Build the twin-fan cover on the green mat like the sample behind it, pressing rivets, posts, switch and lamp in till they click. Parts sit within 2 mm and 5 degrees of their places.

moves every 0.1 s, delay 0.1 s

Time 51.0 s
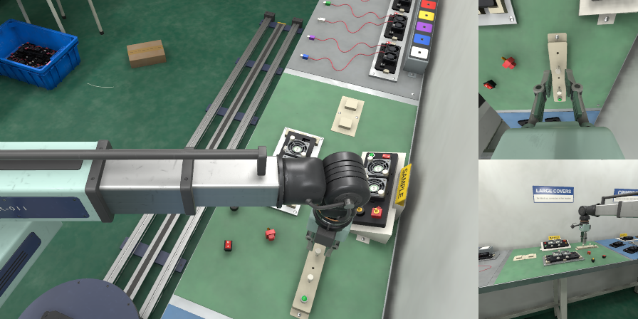C553 R542684334500600500592500462023e517627334

R500514500
R500510500
R500507500
hold
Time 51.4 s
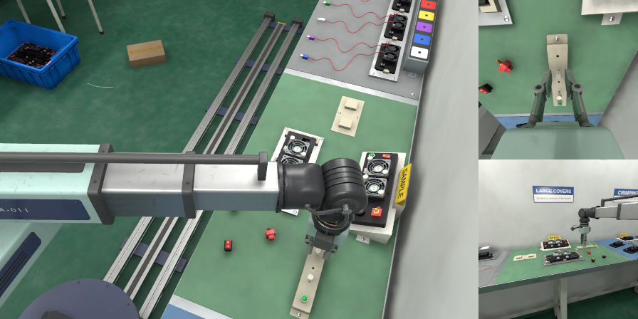C553 R542688334500600500592500462023e517630334

hold
hold
R500500500500500500476
hold
hold
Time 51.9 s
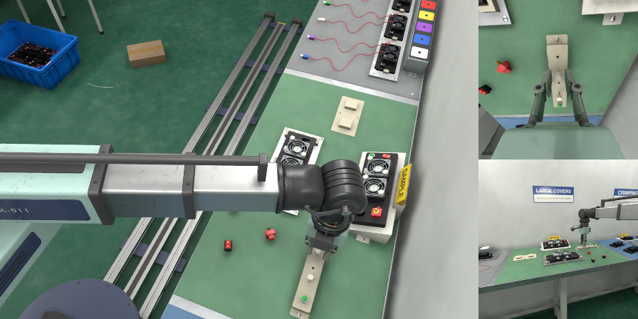C553 R542689334500600500592500462023e517631334

hold
hold
hold
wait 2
R500492500
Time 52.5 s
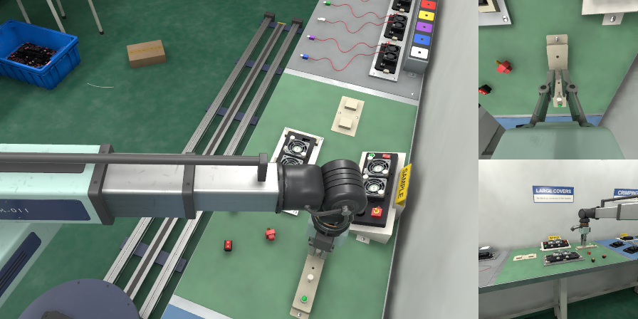C553 R542689334500600500592500462010e517631334

R499483502
R498473514
R495468529
R492472548
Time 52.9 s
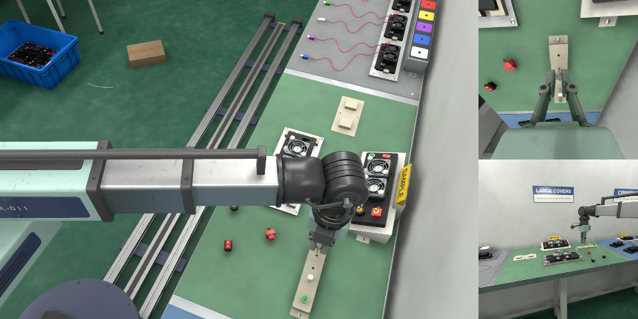C553 R542685334500600500592500462010e517628335

R489479564501500500500
R487486575
R486490581
R487494577502500500500
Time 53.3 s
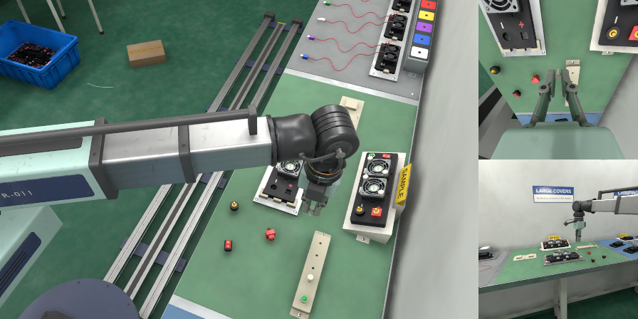C553 R539677355500600500592500462010e515621350

R488497569
R491501554
R493505539
R496505523
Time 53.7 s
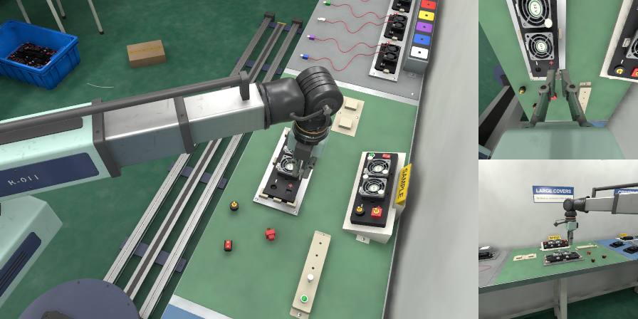C553 R536676376500600501592500462010e512620368

hold
hold
R500501502
hold
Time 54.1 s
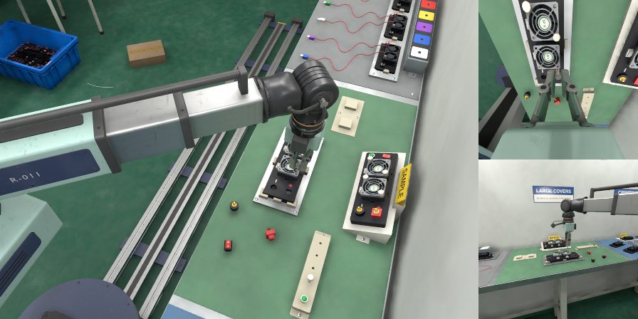C553 R535677381500600502592501462010e511621373

hold
R500500500
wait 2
R500502500
R500505500
R500508500
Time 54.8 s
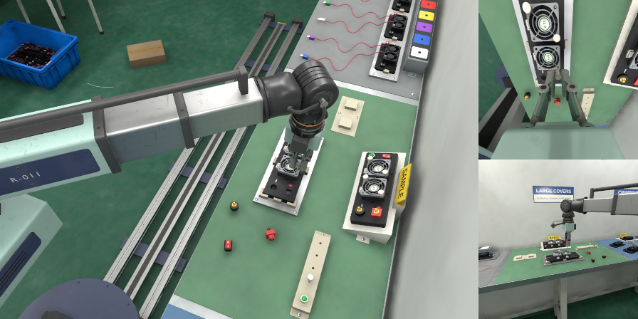C553 R535677381500600502592501462010e511621373

R500511500
R500512500
R500513500
R500512500
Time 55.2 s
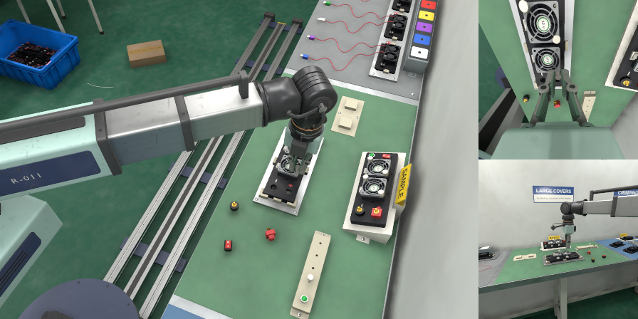C553 R535681381500600502592501462010e511624373

R500512500
R500512500
R500513500
R500513500
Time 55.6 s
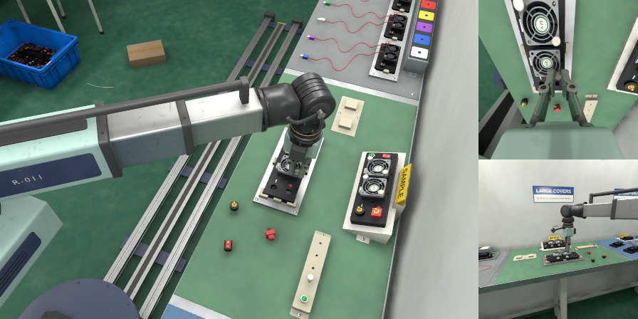C553 R535684381500600502592501462010e511627373

R500513500
hold
hold
hold
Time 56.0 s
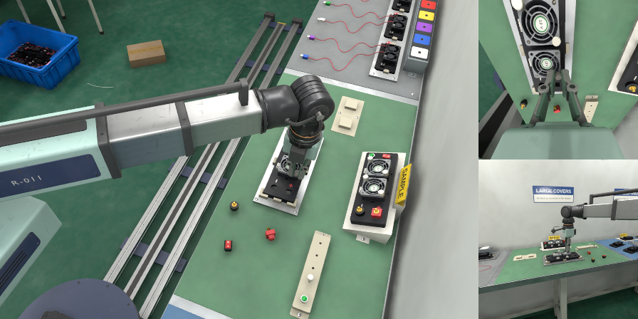C553 R535685381501600502592500462010e511628373

R500506500
R500501500500500500500
hold
R500500500500500500510
R500500500500500500506
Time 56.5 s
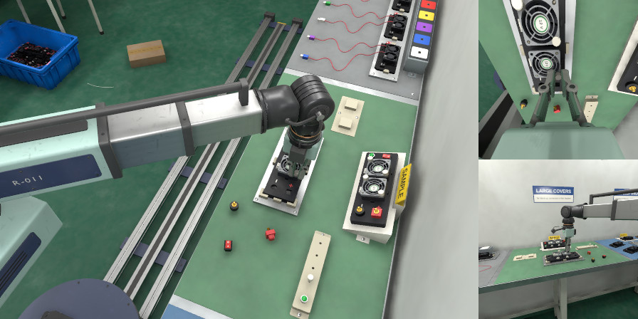C553 R535685381501600502592500462010e511628373

hold
hold
hold
hold
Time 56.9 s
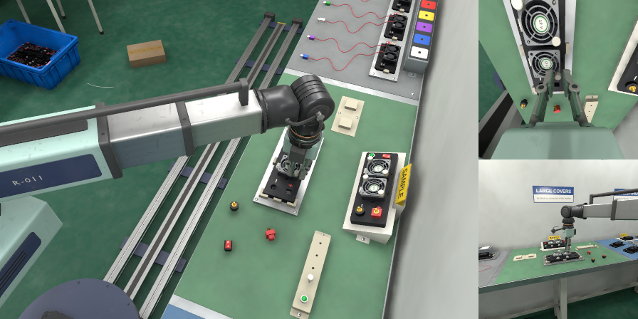C553 R535685381501600502592500462016e511628373

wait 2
R500493499
R500486495500500500507
R501484480
R501487462
R502493443
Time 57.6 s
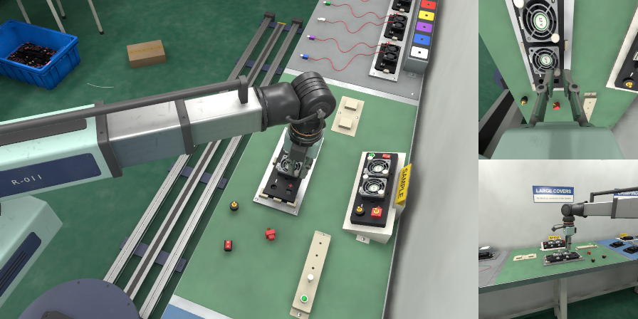C553 R535682379501600502592500462017e511625372

R503497430499500500500
R503500423
R503502419
R503502418
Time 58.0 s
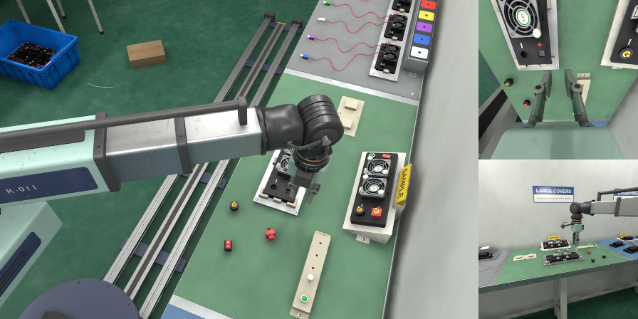C553 R536680359501600502592500462024e511624355

R503502419499500500500
R503503426498500500500
R502504435
R501507450
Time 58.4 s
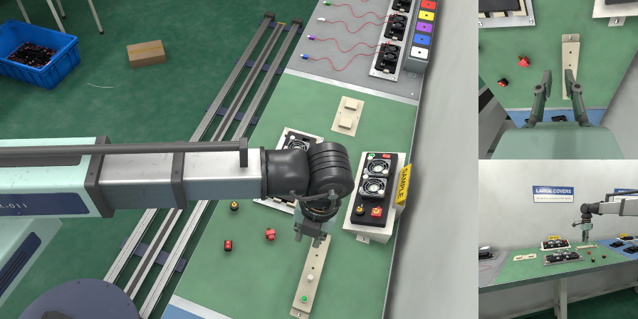C553 R536681334500600501592500462024e511624334

R501509465
R501508480
hold
hold
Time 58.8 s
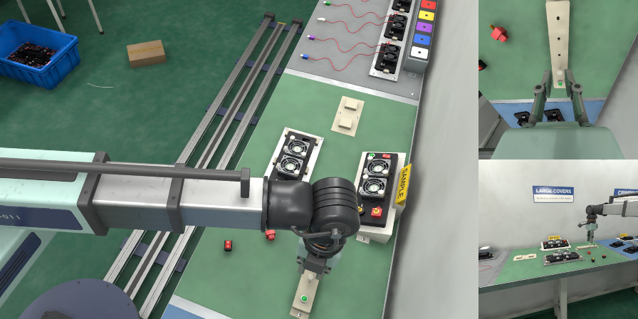C553 R536683321500600500592500462024e511626323

hold
hold
R500505500
R500510500500500501500
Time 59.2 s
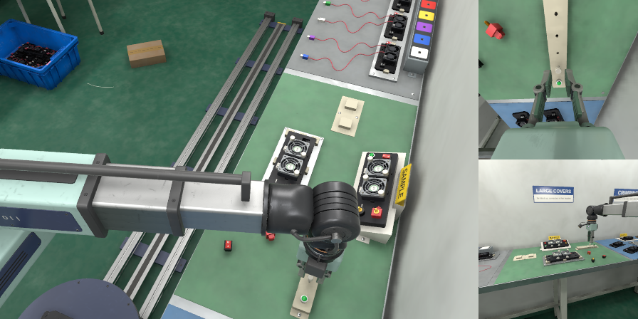C553 R536684320500600500592500462024e511627322

R500514500
R500514500
R500510500
R500506500
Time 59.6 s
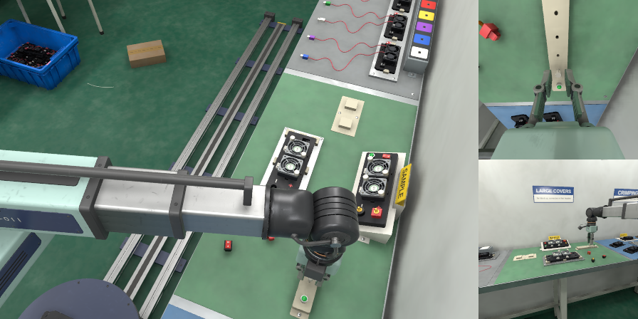C553 R536688320499600500592500462024e511630322

hold
R500502500
R500501500500500500476
hold
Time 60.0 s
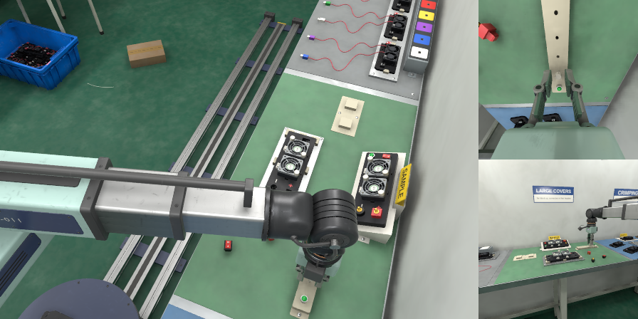C553 R536689320500600500592500462024e512631322

hold
hold
hold
hold
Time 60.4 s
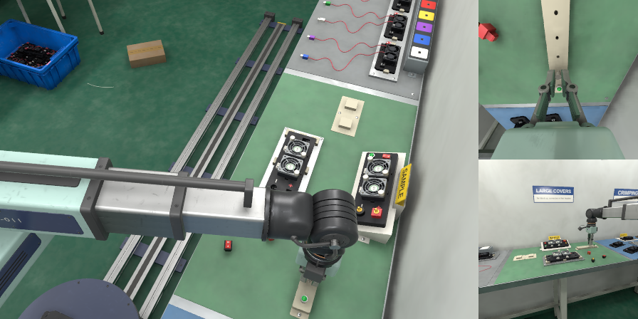C553 R536689320499600500592500462010e512631322

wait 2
R500493500
R500485502
R499476509
R498471520
R496473536
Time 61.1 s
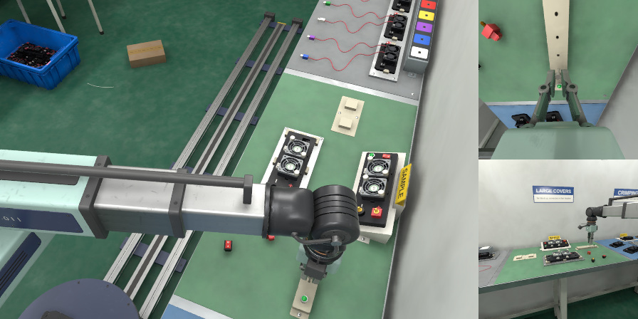C553 R536685320500600500592500462010e511628323

R494479551
R493486563501500500500
R492492571
R491495575
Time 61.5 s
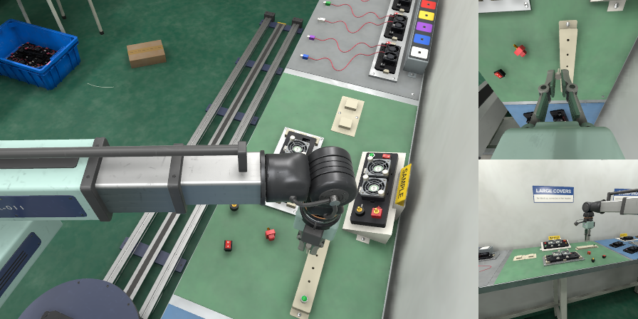C553 R535678334500600500592500462010e510622334

R491496577
R491496577
R491496577
R491496575502500501500
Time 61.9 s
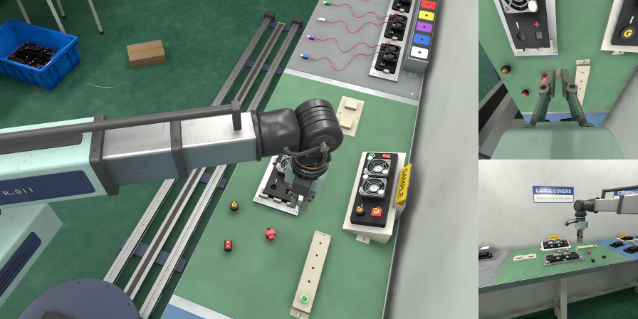C553 R533676358500600500592500462010e508621355

R492497572
R493498565
R494500556
R495503544
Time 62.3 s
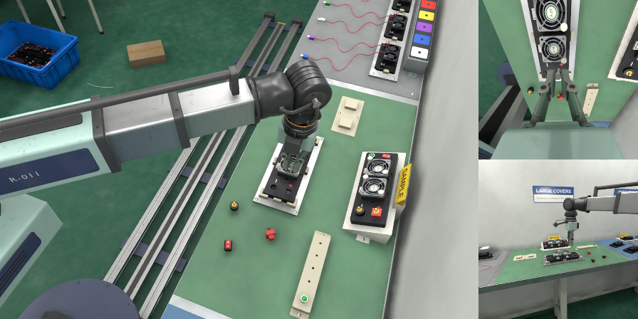C553 R531675381499600501592501462010e508620374

R496506531
R497506518
hold
hold
